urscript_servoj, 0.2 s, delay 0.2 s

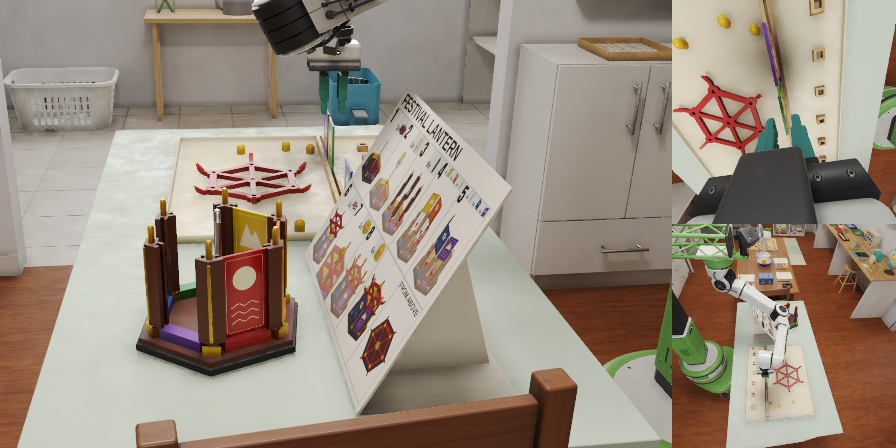R joints 14 62 87 91 -62 -94 -12, 532 -429 141, 0 0 -100, -100 3 0, 22. Torso joints 512. Base. Camera 768 1096 557, -15 -91 -39, -99 15 2
servoj([0.2491, 1.0864, 1.5101, 1.5932, -1.0849, -1.6388, -0.2096])
rq_move(195)
set_torso([0.512])
set_base([0.000, 0.000, 0.0000])

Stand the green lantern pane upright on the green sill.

servoj([0.2478, 1.0676, 1.5227, 1.5711, -1.0647, -1.6147, -0.1951])
set_base([0.000, 0.000, -0.0001])
